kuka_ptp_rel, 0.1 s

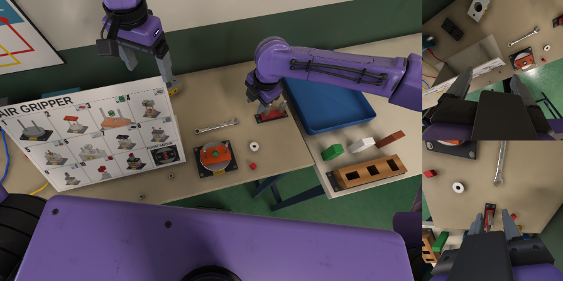R joints 95 34 74 102 -68 -89 -35, 499 -100 126, 10 -2 -100, 76 64 6, 40. L joints 149 40 43 114 -25 -90 59, 438 183 314, -1 0 -100, -29 -96 0, 82. Torso joints 837. Base. Head 6 66. Camera 110 6 680, 41 4 -91, 10 -99 0

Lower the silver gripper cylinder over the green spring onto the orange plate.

R: PTP_REL {A1 -1.64, A2 -1.35, A3 1.16, A4 -5.88, A5 -1.13, A6 0.71, A7 -9.74}
L: PTP_REL {A1 -4.51, A2 -1.99, A3 0.75, A4 -4.06, A5 -2.01, A6 1.97, A7 -5.00}
